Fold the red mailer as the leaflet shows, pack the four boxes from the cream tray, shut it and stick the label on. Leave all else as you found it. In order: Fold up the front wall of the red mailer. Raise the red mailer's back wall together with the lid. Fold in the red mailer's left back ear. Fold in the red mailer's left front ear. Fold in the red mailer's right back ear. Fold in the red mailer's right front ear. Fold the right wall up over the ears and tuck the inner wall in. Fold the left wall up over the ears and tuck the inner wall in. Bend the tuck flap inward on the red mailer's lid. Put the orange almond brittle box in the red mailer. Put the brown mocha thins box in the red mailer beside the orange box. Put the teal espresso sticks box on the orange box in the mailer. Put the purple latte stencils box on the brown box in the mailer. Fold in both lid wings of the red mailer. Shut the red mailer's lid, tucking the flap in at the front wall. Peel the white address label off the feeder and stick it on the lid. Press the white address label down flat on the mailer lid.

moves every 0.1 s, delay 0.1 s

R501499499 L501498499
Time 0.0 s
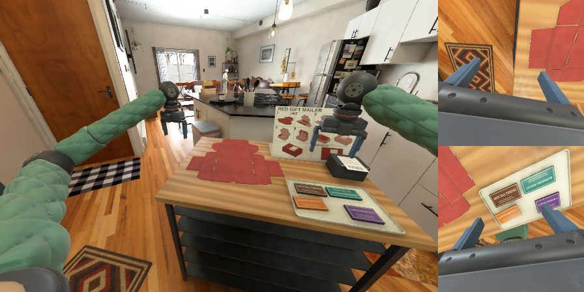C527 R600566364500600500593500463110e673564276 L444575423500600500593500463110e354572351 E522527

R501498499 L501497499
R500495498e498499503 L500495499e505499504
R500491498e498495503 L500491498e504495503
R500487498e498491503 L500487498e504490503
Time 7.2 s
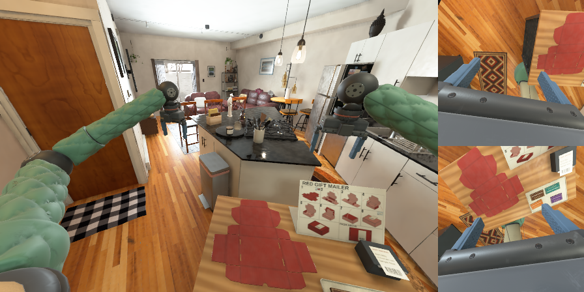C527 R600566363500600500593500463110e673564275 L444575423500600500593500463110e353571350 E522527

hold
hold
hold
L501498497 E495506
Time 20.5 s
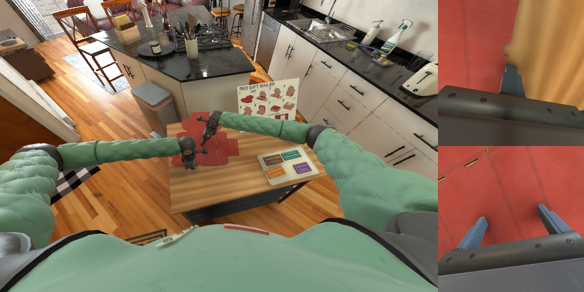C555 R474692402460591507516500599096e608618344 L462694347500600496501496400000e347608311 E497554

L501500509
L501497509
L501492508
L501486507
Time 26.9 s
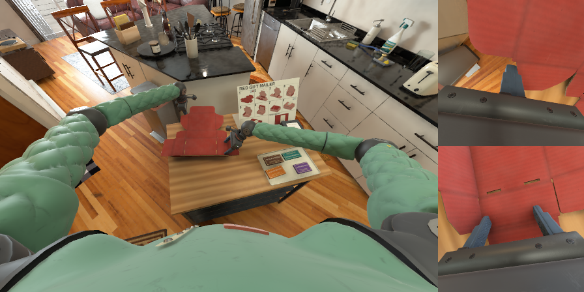C555 R510692382444583500500500600080e645614319 L439685450500600504501504400000e379596342 E497554

L501455476e479481495
L501455471e477482492
L501457465
L501461460
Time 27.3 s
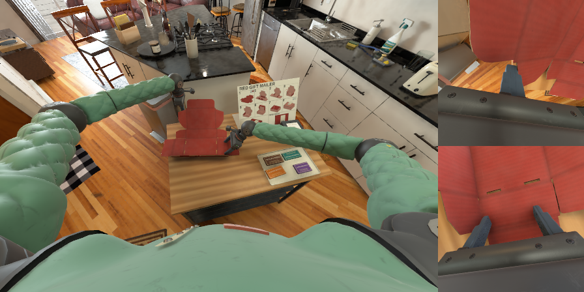C555 R510692382444583500500500600080e646614320 L439667441500600504501504400000e367588338 E497554

L501465456499500499500
L501473453499500497500
L501479450497501496522e474494480
L502487447490505494500e481497484
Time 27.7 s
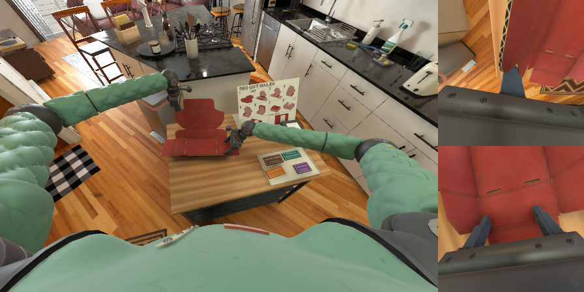C555 R510692382444583500500500600080e645614320 L439654423502600504501504400000e354583330 E497554

L503494449483509494540
L505504458478513497532
L506511468476515502535
L508517474476516507500
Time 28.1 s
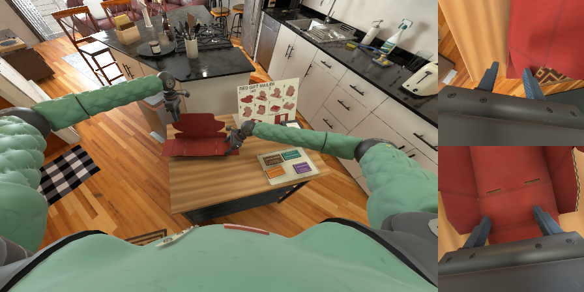C555 R510692383445583500499500600080e646614321 L441653404506598480487481403056e348582325 E497554

L509520475477516509521
L508524474479515510500
L506524474483512510506e531502523
L504522473490508508500e521489519
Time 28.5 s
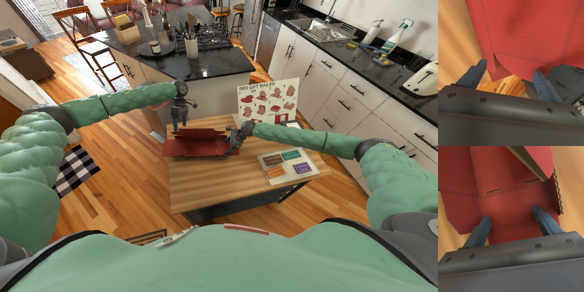C555 R510692382444583500500500600080e645614320 L443662393487586451471450418095e359586334 E497554

L502518475497504505500e509489510
L501515475502502501500e498498499
L500513477505501498500
L500512479506500497500
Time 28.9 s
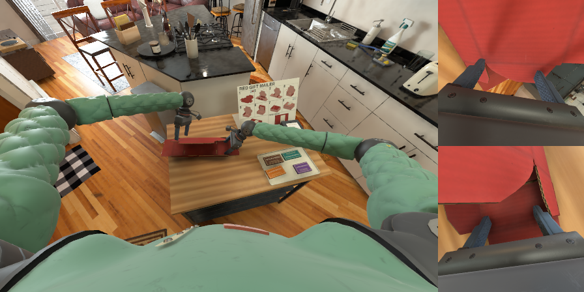C555 R509692382444583500500500600080e645614320 L444669383479584449469445422094e362583337 E497554

L500511483506499497500
L500507489504499498500
L500500496
L499487509504499498500
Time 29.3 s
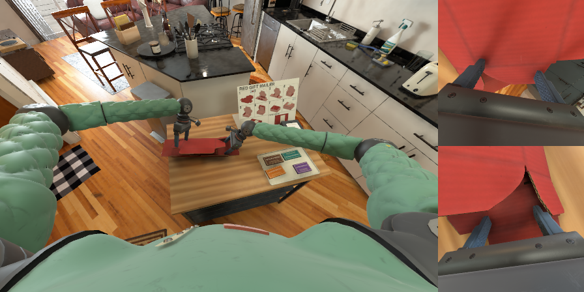C555 R510692382444583500499500600080e645614320 L445673378482588455468452418094e357585333 E497554

L498475520509496495497
L496470529514490491500
L494473533516484487500e476491482
L490475539517480484500e474493478
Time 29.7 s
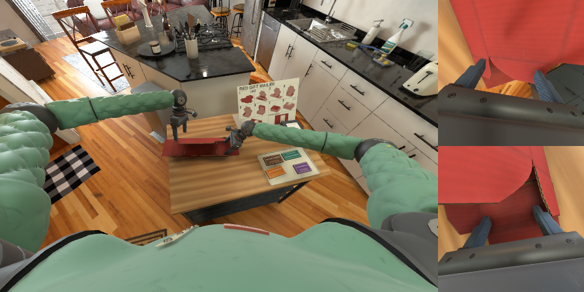C555 R509692382444583500500500600080e645614320 L443664387494594467473467410091e352581330 E497554

L487475544517480483500
L483477550516482484500
L479482555515484484500
L476493555510489483500e495510491
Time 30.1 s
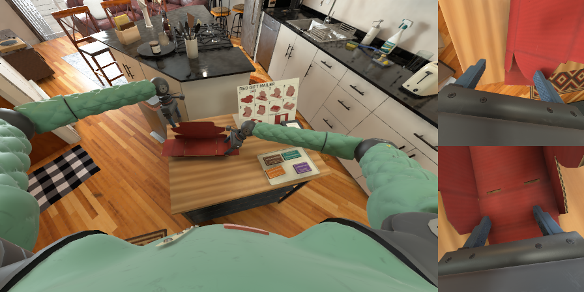C555 R510692382445583500500500600080e646614320 L438655406522597491494493400091e342579320 E497554

L474504550505495483500e503515498
L476515537502498484500e507520500
L481521520501499487500
R500511498500500499500 L488527497501499491500
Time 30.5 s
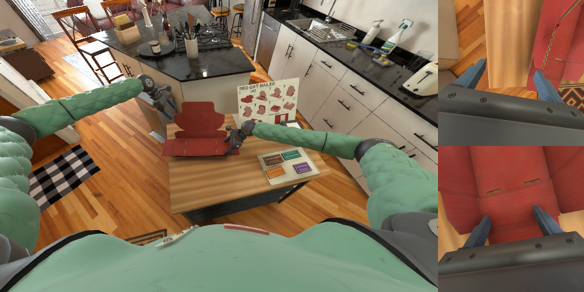C555 R510692382445583500500500600080e646614320 L428657424544590500501499400091e340584317 E497554

L495530479501500494500
L498531470501500495500
L497531469500500496500
L497532470500500496500e493515482
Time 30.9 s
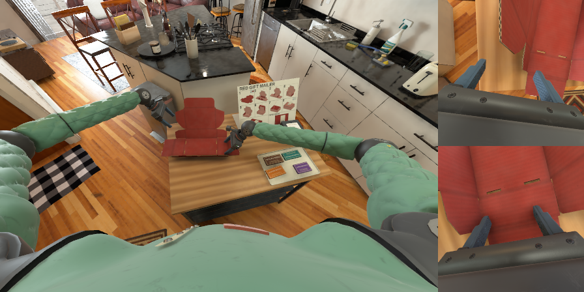C555 R510692382444583500500500600080e646614320 L425670416552585501501500400091e337591309 E497554

L498533470500500496500e494514483
L497532470500500495500e495515483
L498529472500500496500e496515484
L498518481500500498500e499510491
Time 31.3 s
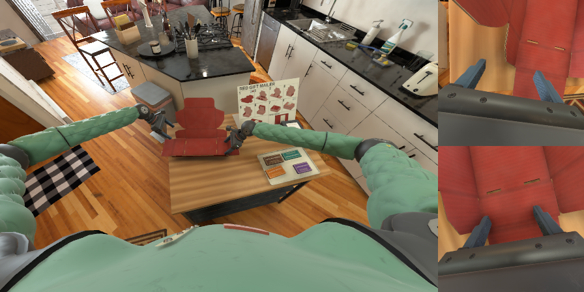C555 R510692382445583500500500600080e646614320 L424684404558582500501500400091e333596301 E497554

L501506492500500499500
hold
hold
L515500502501500500500
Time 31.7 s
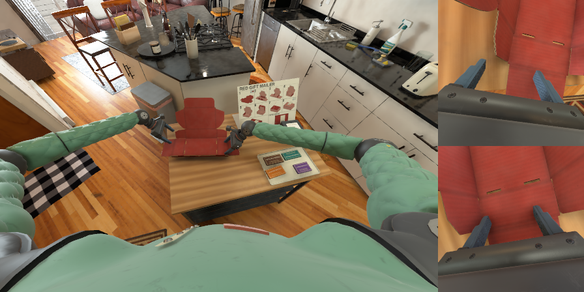C555 R510692383444583500500500600080e646614320 L423687401559581501501500400091e332598298 E497554

L528501502503499500492
L529502494507499503500
L520502483509499507471
L517500476508499512500e495490500
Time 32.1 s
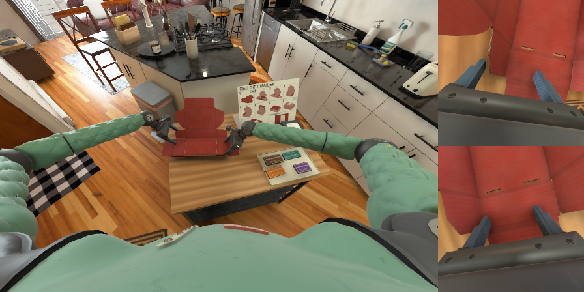C555 R510692382444583500500500600080e646614320 L432688400556582506502507400081e334600299 E497554

L521500473506498516484e501489510
L528499478503498519500
L533499485501498519511
L536499492500498518500
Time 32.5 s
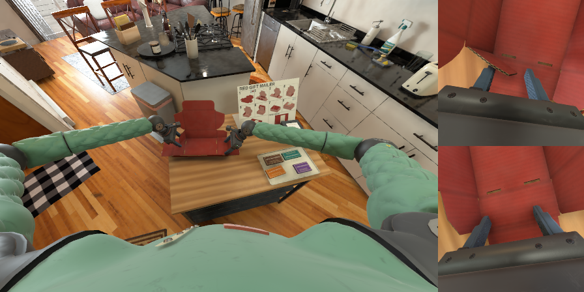C555 R510692383445583500499500600080e646614321 L443688390533593514502514401055e335596304 E497554

L534500498501498516533
L531500504501498512500
L526500507500499509500
L515500505
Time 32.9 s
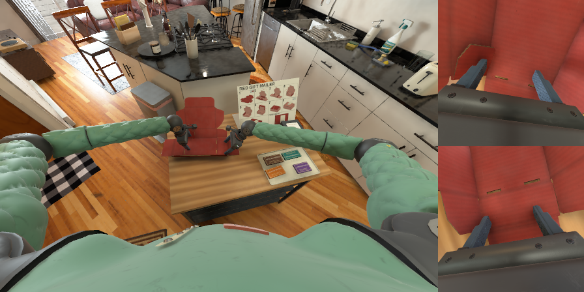C555 R510692383444583500500500600080e645614321 L454689391517597516502516401088e343598313 E497554

L503499501500500502476
L487498495499500500500
L474497492497500500460
L461496496495500500468e483487488
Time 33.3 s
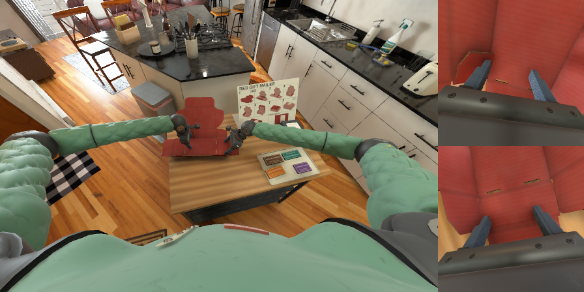C555 R510692382444583500500500600080e645614320 L453688390514598515502515401062e346599316 E497554

L456495500493500501471e484485490
L455495488492500505500e484486488
L457496470493499508486e482486484
L463497456494499509500
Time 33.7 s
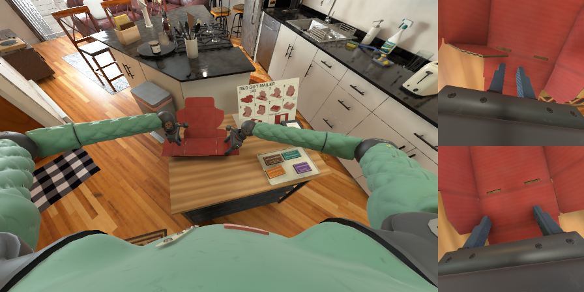C555 R510692382444583500500500600080e646614320 L434687385508600505502504400006e336591308 E497554

L468498449495500509494
L479499445
L491500447499500502500
L509501459
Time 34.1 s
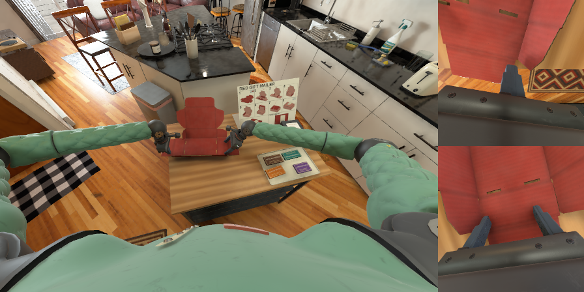C555 R510692383444583500500500600080e646614320 L424687366500600501502501400000e329588299 E497554

L525500479
L527499505
L524499524e520506529
L519499534
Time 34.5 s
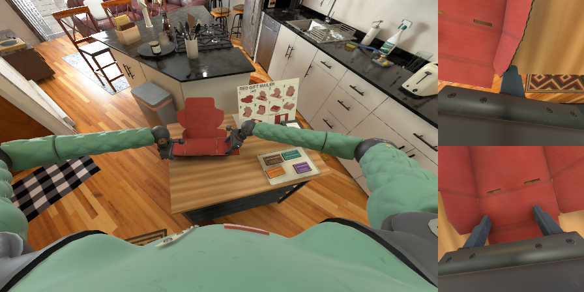C555 R510692383445583500499500600080e646614321 L432686363500600501502501400000e330590301 E497554

L525502533
L534504526
L539505518
L539503507
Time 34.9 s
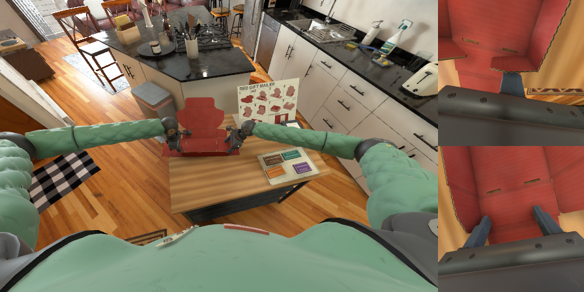C555 R510692383445583500499500600080e646614321 L442687374500600500502500400000e337592310 E497554

L536498498
L530498488
L522498484e511505509
L511499488
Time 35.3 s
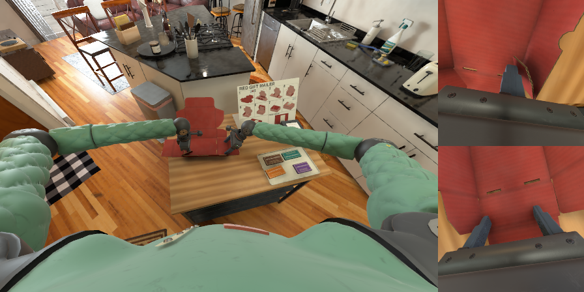C555 R510692383444583500499500600080e645614320 L455687372500600500502500400000e346597317 E497554

L502499496
L486500509
L472499518
L460499514500500499500
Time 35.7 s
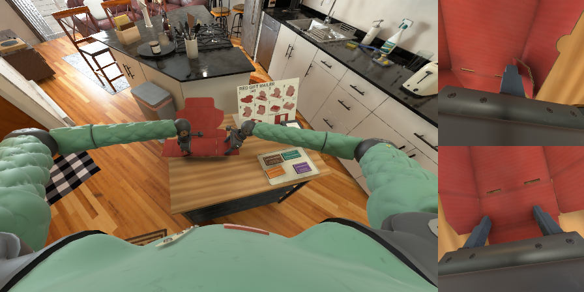C555 R510692383444583500499500600080e645614321 L453687373500600500502500400000e346597317 E497554

L457499505500500497525
L465500502500500490500
L479500506500500482540
L486500509500500478526e480498473
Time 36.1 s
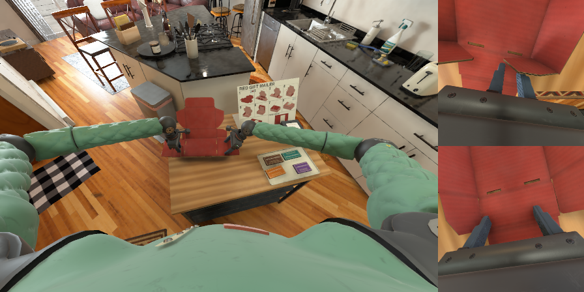C555 R510692383445583500499500600080e645614321 L438687376510600500502500400034e337593308 E497554

L488499510501500476531e482498474
L488498509501500475500e485503474
L488499509501500477510e490508477
L491506507501499482500e496511485
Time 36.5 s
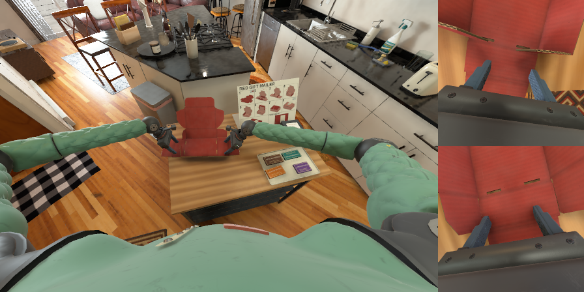C555 R510692383445583500499500600080e646613321 L433687380542591500501500400080e328592296 E497554

L496512504501499489500
L499513502500500495500
L501509500
L502506499
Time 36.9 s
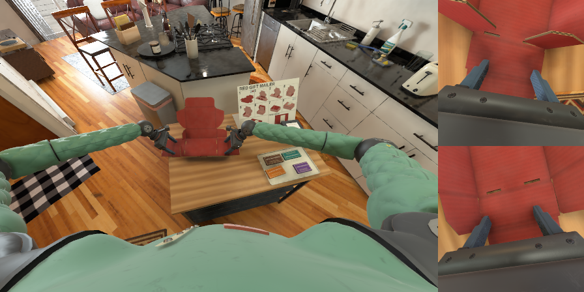C555 R510692383445583500499500600080e646614321 L431692382554584501502500400080e327596291 E497554

L501507499
L501510498
L501513498
hold
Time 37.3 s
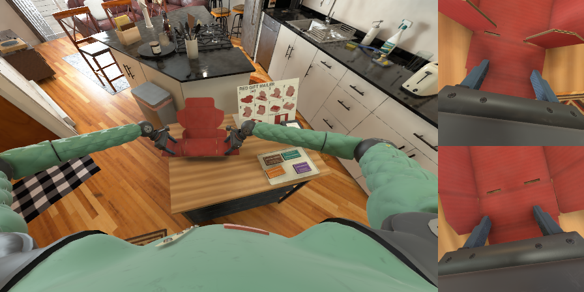C555 R510692383445583500499500600080e645614322 L431692383555584501502500400080e327597292 E497554

hold
L501501498
L502488498500499504515
L500470500500500513500
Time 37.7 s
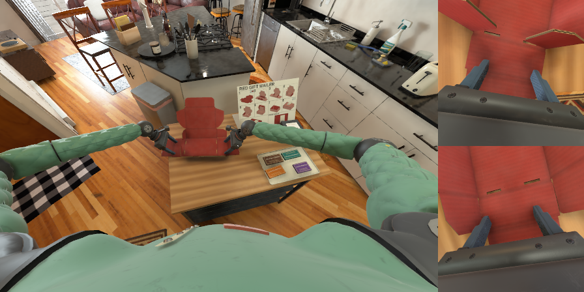C555 R510692383445583499499500600081e645614322 L431692383554584501502500400080e327597292 E497554

L499454504500500523526
L508453507499500529500e514473540
L521461507499500530500e526480552
L532476506500500525500
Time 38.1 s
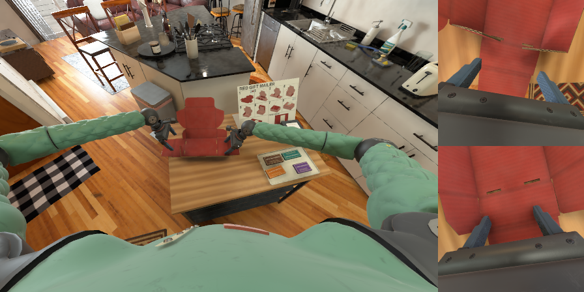C555 R510692383445583500499500600081e646614321 L433676384527596500502500400106e329588299 E497554

L535492504500500518500
L524507501499500510500
L510513500500500504485
L500513498
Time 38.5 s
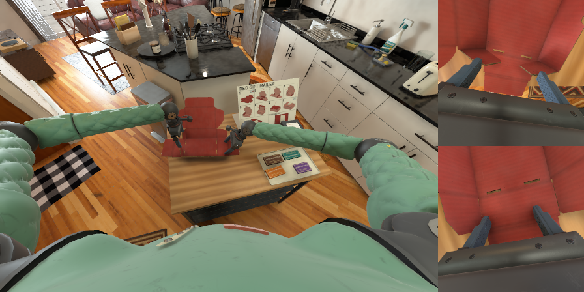C555 R510692382444583500499500600081e645614320 L443674385505600500502500400106e339587315 E497554

R499509498 L499513497499500500461
R501501498 L500513499
R505491500500499499503 L502512500499500500478
R515486510500499500500 L502514499
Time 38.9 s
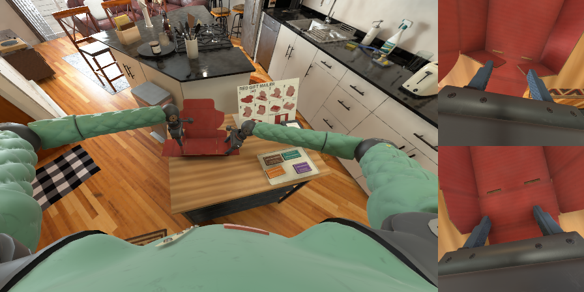C555 R510692383445583499499500600081e646613321 L444676386505600501503501400055e341589316 E497554

R523484521500499502509 L502512498499500499484
R519491529500499503500 L502515498
R510493532500500504500 L502514499499501500486
R502496521 L501518499
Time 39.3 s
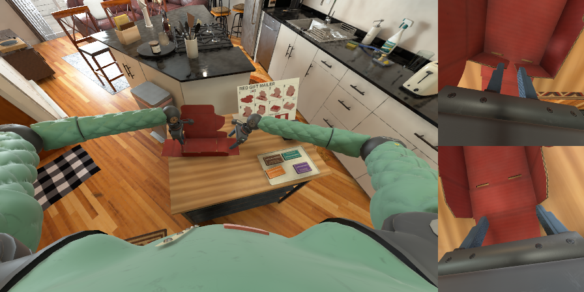C555 R517687392442582498497500600090e648610320 L444679385505600501503501400017e341590315 E497554

R500498508 L500516499
L499516498
L499515498
hold
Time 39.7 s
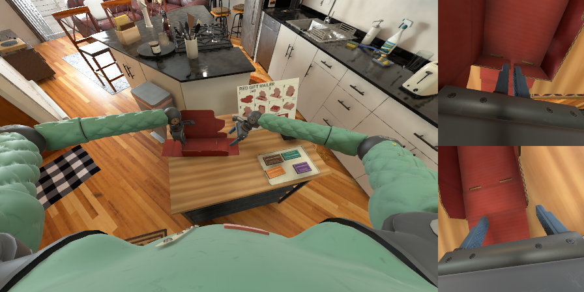C555 R517686396441581499498500600090e646611322 L444681386505600501502501400010e342591316 E497554

hold
hold
hold
R485500499503500500503e490502508 L499511498499500500507
R472502496506500500500e485506511 L499508498499500500510
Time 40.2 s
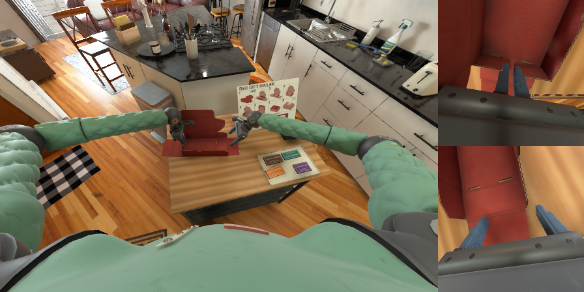C555 R517687396441581499498500600090e646611322 L444681386505600501502501400010e342591316 E497554

R472504486509500499500 L499505498e504501504
R484505477511501496478 L499506498
R486502474509501491500 L500505498
R482499476505502486465
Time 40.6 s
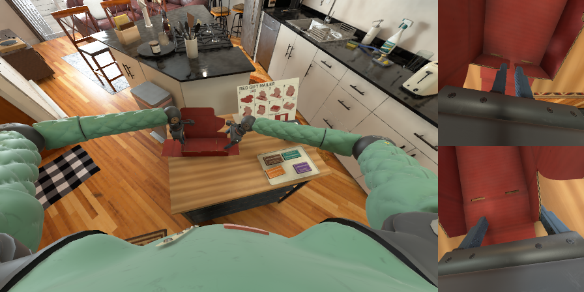C555 R508689391443582508498489599093e644612322 L445680385505600500502500400017e342590316 E497554

R474498483502503481500
R468498491501503478507
R464498498500503478500
R465499502500503482532
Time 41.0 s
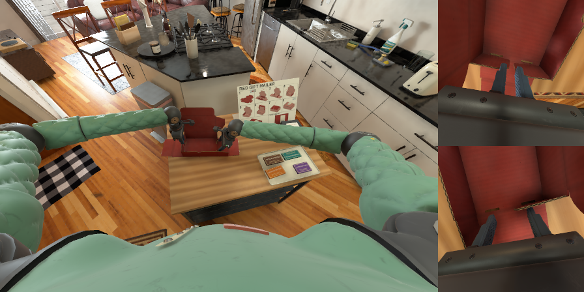C555 R499689384465592514498484599058e633614331 L445680385505600501502500400017e342590316 E497554

R470500507501502487500
R476501510502501491500
R487501508
R498499502501500498475
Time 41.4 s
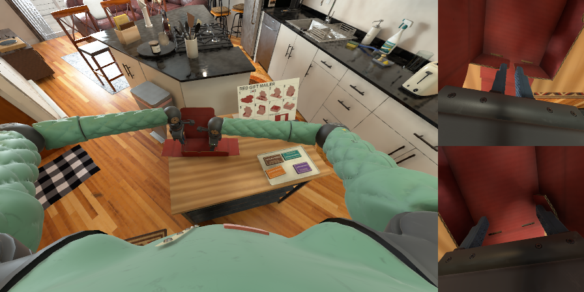C555 R487689387485597516498483599090e615615342 L445680385505600501502500400017e342590316 E497554

R514497493499500500500
R528496487497500500460
R541497490495500500500
R548496495494500498475e532486490
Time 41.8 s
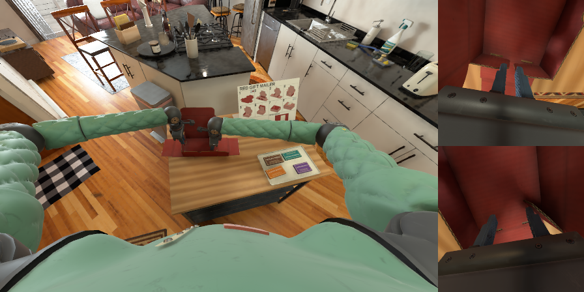C555 R493688384486598515498485599046e621613339 L445680385505600501502501400017e342590316 E497554

R550496492492500494500e528483493
R547495481491500490481e521485495
R540497468492501491500e519491492
R532498461494501493495
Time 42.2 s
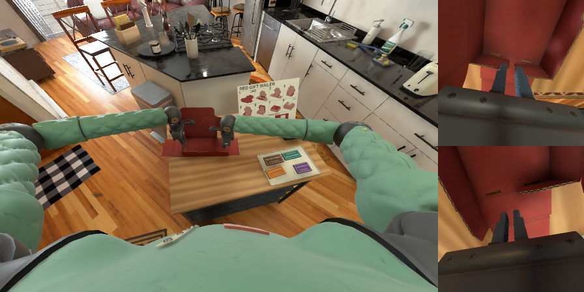C555 R509687381493600505498494600003e630608337 L445680385505600501502501400017e342590315 E497554

R512499461497500496500
R492499470
R479500489
R475501510
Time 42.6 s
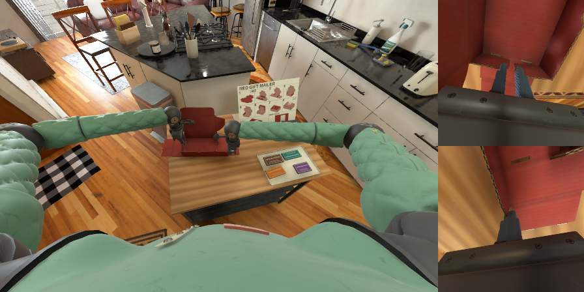C555 R516686367500600501498499600000e635607333 L445679385505600501502501400018e341590316 E497554

R474501525
R474501532
R470499528500500500500
R466498518e463503519
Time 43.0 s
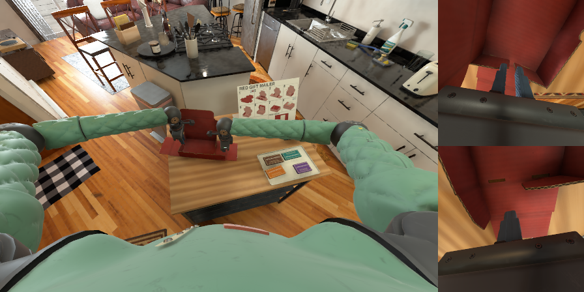C555 R505687376500600500498500600000e622610341 L445680385505600501502500400017e342590316 E497554

R463498505e463504517
R464499494
R470499485
R478499482
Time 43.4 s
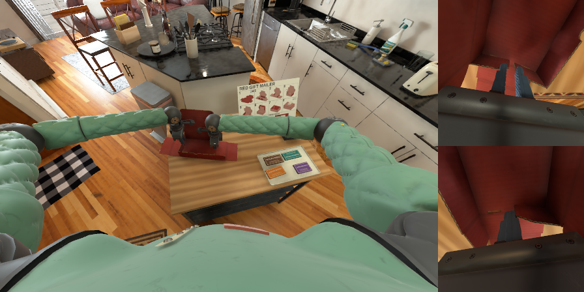C555 R492687378500600500498500600000e612611345 L445680385505600501502500400017e342590315 E497554

R490499487
R499499495
R515499510
R528498520
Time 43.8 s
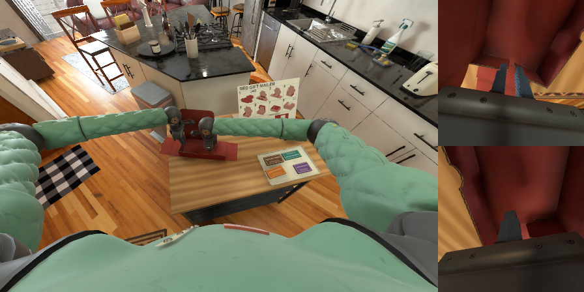C555 R486687373500600500498500600000e608613346 L445680385505600501502501400018e342590316 E497554

R540497517500501500500 L499504499
R543493506500503500500 L499502499
R533477496500511500500e529488491
R520460492501520500500e521487495
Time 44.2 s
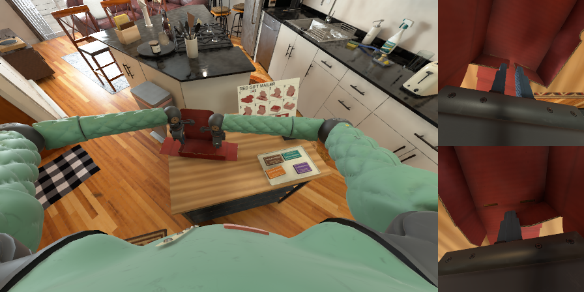C555 R500686379500600500500500600000e619610342 L445680385505600500502500400018e342590315 E497554

R507460493502526501500e511493497
R500470495503529502500
R496478498505531503500
R496481499506532503500
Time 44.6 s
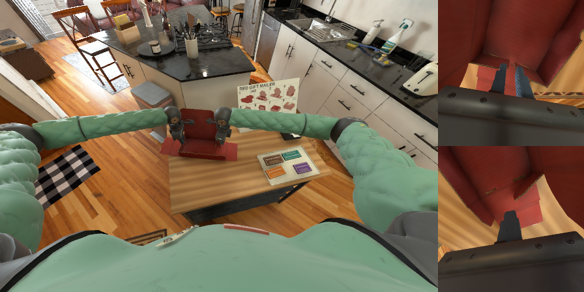C555 R505672377499600503533498594000e626607340 L445680385505600501502500400018e342590315 E497554

R496482499506532503500 L500506498
R495481500506532503500 L500508498
R493483503505532503500 L500510498
R489483508505532504500e485509504 L499512498500500500497
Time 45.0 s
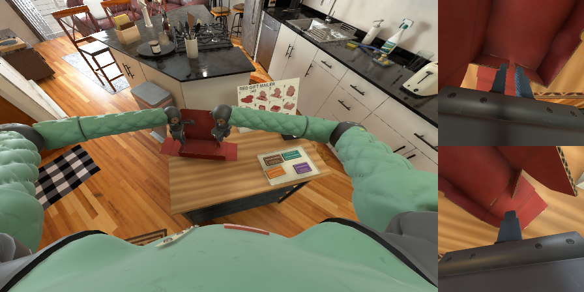C555 R503664377498599512572493569000e625611338 L445680385505600501502501400018e342590315 E497554

R484483515505531504500 L499513498
R480484521505531505500 L499515498499500500497
R476485526505532506500 L499516498
R476486527505530506500 L499515498
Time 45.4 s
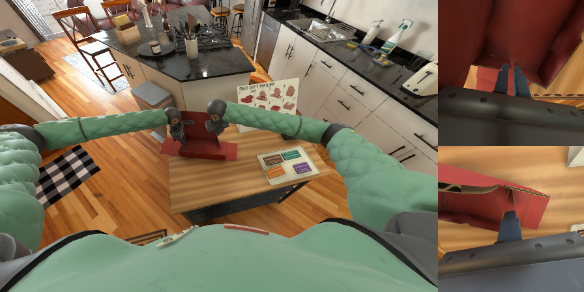C555 R496658383499598520595495530000e618615340 L445681386505600501502501400011e342591316 E497554

R484491517503518504500 L499515497
R494495507
L500515497
hold
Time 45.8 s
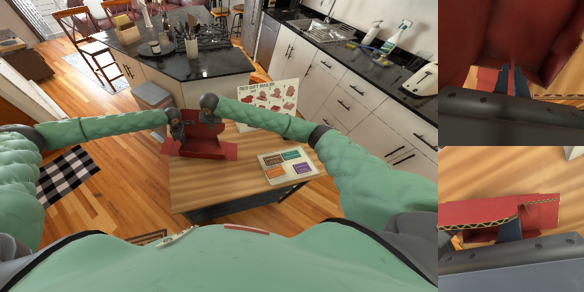C555 R490654391500597524600500502000e609618343 L445681386505600501502501400011e343591316 E497554

hold
hold
R501499499
hold
hold
R501499500
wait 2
R489496506502507500500
